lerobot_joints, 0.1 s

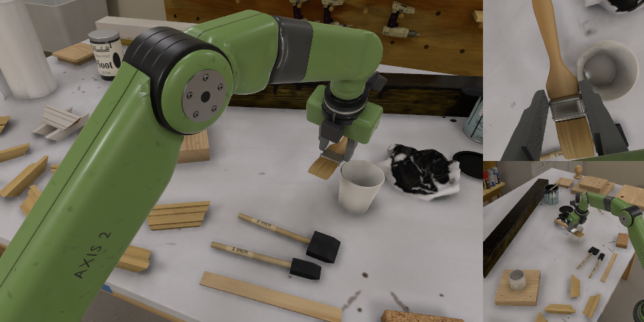R joints 26 42 65 -8 64 147, 539 -223 119, 35 -2 -94, -24 -97 -7, 39. Camera 11 -240 504, 72 29 -64, 37 -93 0
{"j1.pos": 25.7, "j2.pos": 41.6, "j3.pos": 64.7, "j4.pos": -8.0, "j5.pos": 64.5, "j6.pos": 147.3, "grip.pos": 37}

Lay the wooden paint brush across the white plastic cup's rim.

{"j1.pos": 30.4, "j2.pos": 44.3, "j3.pos": 59.6, "j4.pos": -7.9, "j5.pos": 68.1, "j6.pos": 141.4, "grip.pos": 28}
